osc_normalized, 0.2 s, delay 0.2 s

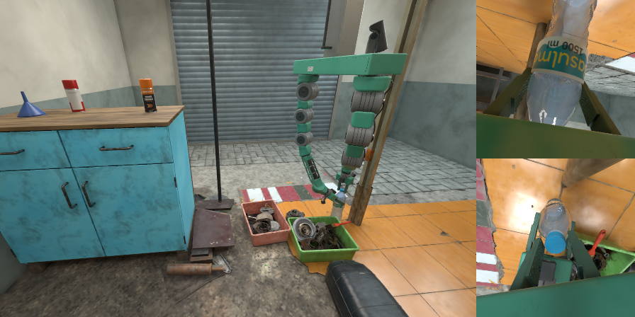R 277 47 276, 0 0 -100, 31 -95 0, 42. L 281 48 189, 80 -15 -58, 19 98 0, 77. Base. Camera -822 -992 1128, 24 88 -40, 96 -27 -1

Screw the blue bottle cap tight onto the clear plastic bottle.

[0.000, 0.002, 0.002, -0.004, -0.008, 0.571, 0.20, 0.000, 0.000, 0.000, 0.000, 0.000, 0.000, -0.39, 0.000, 0.000, 0.000]
